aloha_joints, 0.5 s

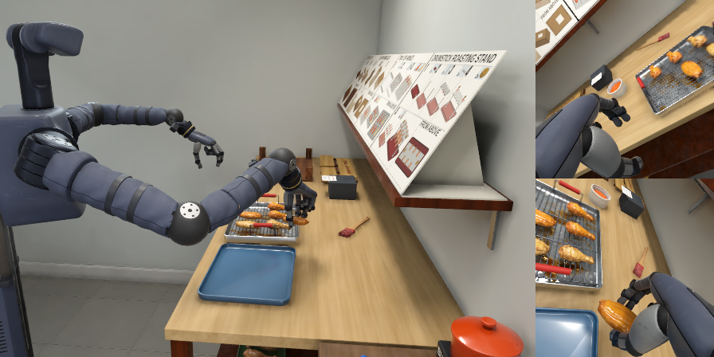R joints 63 34 -47 73 63 -70 -6, 684 -208 1019, 0 0 -100, 84 54 0, 35, tips 15 21 124, 24 71 125, 6 70 125, -10 41 59, -21 41 53. L joints 93 72 -94 101 87 -43 6, 584 335 1068, 13 -6 -99, -90 41 -14, 55, tips 15 -12 125, 24 -81 125, 6 -82 125, -10 -40 66, -21 -39 60. Torso joints 750. Base. Camera 144 -1225 1471, 39 88 -28, 92 -40 1
[1.622, 1.264, -1.645, 1.762, 1.514, -0.755, 0.096, 0.57, 0.015, -0.012, 0.125, 0.024, -0.081, 0.125, 0.006, -0.082, 0.125, -0.010, -0.040, 0.066, -0.021, -0.039, 0.060, 1.098, 0.587, -0.828, 1.280, 1.107, -1.222, -0.107, 0.36, 0.015, 0.021, 0.124, 0.024, 0.071, 0.125, 0.006, 0.070, 0.125, -0.010, 0.041, 0.059, -0.021, 0.041, 0.053, 0.750, 0.000, 0.000, 0.000]

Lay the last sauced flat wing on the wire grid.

[1.621, 1.271, -1.644, 1.762, 1.520, -0.754, 0.087, 0.57, 0.015, -0.012, 0.125, 0.024, -0.082, 0.125, 0.006, -0.082, 0.125, -0.010, -0.040, 0.065, -0.021, -0.039, 0.060, 1.097, 0.586, -0.830, 1.288, 1.103, -1.224, -0.099, 0.21, 0.016, 0.027, 0.123, 0.024, 0.068, 0.125, 0.006, 0.066, 0.124, -0.011, 0.041, 0.059, -0.021, 0.040, 0.054, 0.750, 0.000, 0.000, 0.094]
